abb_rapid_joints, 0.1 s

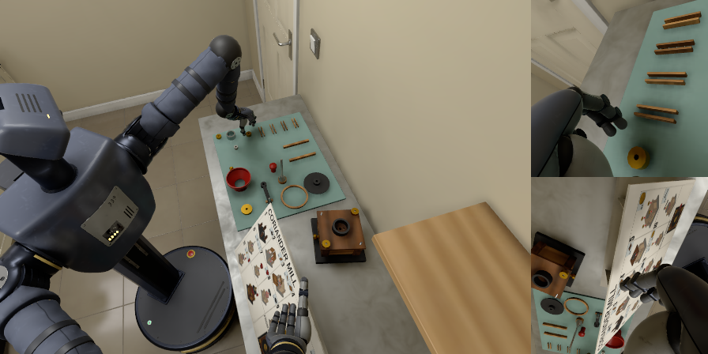R joints 89 14 -61 49 -72 97 -62, 625 8 374, -24 94 -24, 1 -25 -97, 96, tips 15 -12 123, 21 106 124, 4 106 125, -13 107 122, -28 104 102. L joints -45 126 -62 115 164 35 36, 133 666 59, 0 -1 -100, -7 -100 1, 52, tips 15 -13 124, 23 -80 125, 6 -81 125, -10 -40 66, -21 -40 59. Torso joints 762. Base. Camera 660 -136 1019, -29 50 -82, 91 41 -7
T_ROB_R: MoveAbsJ [88.6,14.2,-61.4,49.4,-72.1,97.2,-62.0], vmax, fine, tool0;
T_ROB_R: g_MoveTo 96.0;
T_ROB_R: Set_thumb [15.0,-12.0,123.1];
T_ROB_R: Set_index [21.1,105.7,124.2];
T_ROB_R: Set_middle [3.9,106.3,125.3];
T_ROB_R: Set_ring [-12.5,106.7,121.6];
T_ROB_R: Set_little [-28.2,104.4,102.2];
T_ROB_L: MoveAbsJ [-44.7,126.3,-62.1,114.5,163.6,34.9,36.3], vmax, fine, tool0;
T_ROB_L: g_MoveTo 52.4;
T_ROB_L: Set_thumb [15.1,-12.9,124.4];
T_ROB_L: Set_index [23.3,-80.0,125.1];
T_ROB_L: Set_middle [5.9,-80.6,125.1];
T_ROB_L: Set_ring [-9.7,-39.9,65.9];
T_ROB_L: Set_little [-21.1,-39.5,59.4];
Set_torso [761.8];
Set_base [0.0,0.0,0.0];

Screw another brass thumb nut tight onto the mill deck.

T_ROB_R: MoveAbsJ [88.7,14.2,-61.4,49.3,-72.0,97.3,-62.1], vmax, fine, tool0;
T_ROB_R: Set_thumb [14.9,-12.0,123.1];
T_ROB_R: Set_ring [-12.6,106.7,121.6];
T_ROB_L: MoveAbsJ [-47.4,126.1,-60.6,114.0,163.5,35.5,37.9], vmax, fine, tool0;
T_ROB_L: g_MoveTo 52.1;
T_ROB_L: Set_thumb [15.1,-12.7,124.4];
T_ROB_L: Set_index [23.3,-80.1,125.1];
T_ROB_L: Set_ring [-9.7,-39.8,65.8];
T_ROB_L: Set_little [-21.7,-39.5,59.6];
Set_torso [761.0];
